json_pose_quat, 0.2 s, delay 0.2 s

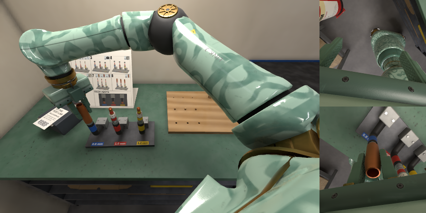R 563 -51 184, -2 -1 -100, 26 -96 0, 27. L 383 290 298, 0 0 -100, 0 -100 0, 110. Base. Head -40 44. Camera 156 -53 512, 55 -46 -69, -64 -77 0
{"right": {"position": [0.563, -0.051, 0.184], "rotation": [0.003, 0.991, 0.132, -0.009], "gripper": 0.027}, "left": {"position": [0.383, 0.290, 0.298], "rotation": [0.001, 1.000, 0.001, 0.000], "gripper": 0.110}, "base": [0.000, 0.000, 0.000], "head": [-0.698, 0.766]}

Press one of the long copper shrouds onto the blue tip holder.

{"right": {"position": [0.564, -0.051, 0.172], "gripper": 0.000}, "left": {"position": [0.383, 0.290, 0.299]}}
